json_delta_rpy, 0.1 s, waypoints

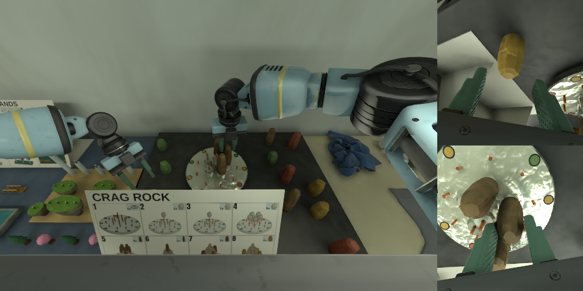R 524 -33 150, 1 1 -100, 16 -99 0, 34. L 408 255 108, -32 -38 -87, 78 -63 -1, 56. Base. Head 0 46. Camera 128 0 567, 70 0 -72, 0 -100 0

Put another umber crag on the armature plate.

{"right": {"position": {"x": 7.4, "y": -11.4, "z": 40.7}, "rotation": {"roll": 0.3, "pitch": -0.2, "yaw": 0.3}}, "left": {"position": {"x": -0.2, "y": -0.5, "z": 0.0}, "rotation": {"roll": 0.3, "pitch": -0.4, "yaw": -0.8}}, "base": {"forward": 0.5, "left": -0.2, "turn_left": 0.0}, "head": {"pan": 0.2, "tilt": -0.2}}
